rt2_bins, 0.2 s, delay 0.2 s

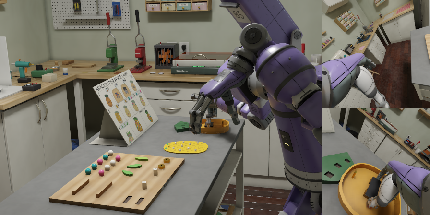R -50 -732 890, 0 -2 -100, -51 -86 2, 37, tips 15 12 124, 15 84 125, 6 44 63, -11 43 56. L 427 235 1220, 0 0 -100, -100 0 0, 96, tips 15 12 123, 21 -106 124, 4 -106 125, -13 -107 122. Base. Camera 954 1235 1569, -35 -90 -26, -93 37 -4

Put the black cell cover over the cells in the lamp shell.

0 128 128 125 127 128 128 195 128 128 128 128 128 128 128 128 128 128 128 128 128 128 128 128 128 128 0 128 128 128 128 128 128 128 128 128 128 128 128 128 128 128
